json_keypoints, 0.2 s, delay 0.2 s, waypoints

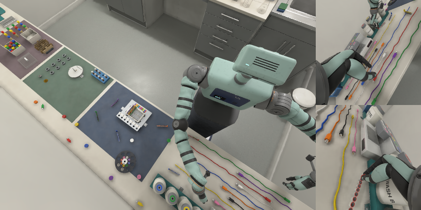R 641 63 60, -1 0 -100, 70 72 -1, 0, tips 12 31 105, 14 43 105, 6 37 57. L 398 404 193, 0 0 -100, -88 48 0, 8, tips 13 -24 105, 13 -54 105, 6 -36 62. Base. Camera 589 -204 1012, -34 -18 -92, -42 91 -2
{"right": {"points": [641.6, 63.6, 180.0, 634.0, 56.1, 60.0, 647.9, 70.4, 59.9], "thumb": [12.2, 30.9, 105.0], "index": [14.0, 42.8, 105.3], "middle": [5.6, 36.8, 57.3]}, "left": {"points": [397.8, 404.5, 312.7, 385.5, 411.0, 192.7, 410.1, 397.5, 192.7], "thumb": [12.6, -24.5, 104.7], "index": [12.8, -53.8, 105.3], "middle": [5.5, -36.4, 61.9]}, "base": [0.0, 0.0, 0.000]}

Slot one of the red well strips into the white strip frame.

{"right": {"points": [641.7, 63.0, 184.1, 634.1, 55.6, 64.2, 648.1, 69.9, 64.1], "thumb": [14.2, 39.1, 102.0], "index": [14.9, 38.0, 103.4], "middle": [5.5, 36.8, 56.1]}, "left": {"points": [397.8, 404.0, 312.6, 385.6, 411.0, 192.6, 410.6, 397.3, 192.6], "thumb": [12.7, -24.0, 104.3], "index": [12.8, -54.5, 105.2], "middle": [5.5, -36.5, 62.1]}, "base": [-0.1, 0.2, -0.001]}
